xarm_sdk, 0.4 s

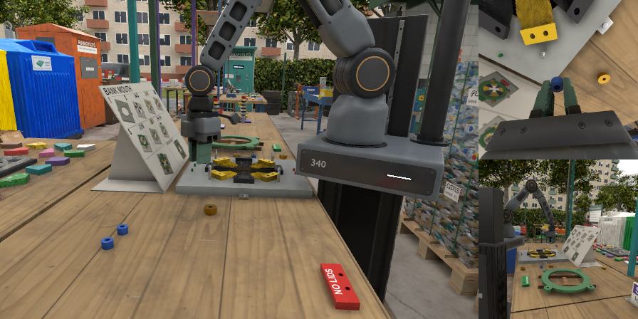R 278 -322 98, 1 -1 -100, 25 97 0, 19. Base. Camera 884 152 302, -83 -49 -26, -52 85 3
arm.set_servo_cartesian([278.3, -322.2, 98.1, -179.7, 0.5, 165.6])
arm.set_gripper_position(170)
base.move(0.0, 0.0, 0.0)

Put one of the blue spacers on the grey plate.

arm.set_servo_cartesian([237.2, -329.6, 91.4, -179.7, 0.1, 165.6])
arm.set_gripper_position(89)
